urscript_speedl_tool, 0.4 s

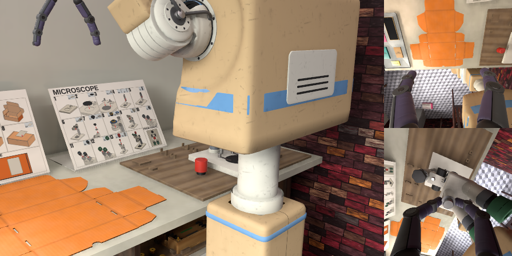R 150 128 1276, -1 100 1, 88 1 -48, 20, tips 0 -18 145, 0 19 145. L -289 13 905, 0 100 0, 72 0 70, 126, tips 0 75 146, 0 -74 147. Base. Camera 452, 0 24 97, 100 -1 0

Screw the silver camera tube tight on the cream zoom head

speedl(in_tool([0.000, -0.001, 0.006, 0.00, 0.00, 0.25]), a=5) # right
rq_move(243) # right
set_thumb([0.000, 0.000, 0.000]) # right
set_index([0.000, 0.000, 0.000]) # right
speedl(in_tool([-0.001, 0.000, 0.000, 0.00, 0.00, 0.00]), a=5) # left
rq_move(0) # left
set_thumb([0.000, 0.000, 0.000]) # left
set_index([0.000, 0.000, 0.000]) # left
set_base([0.000, 0.000, 0.000])
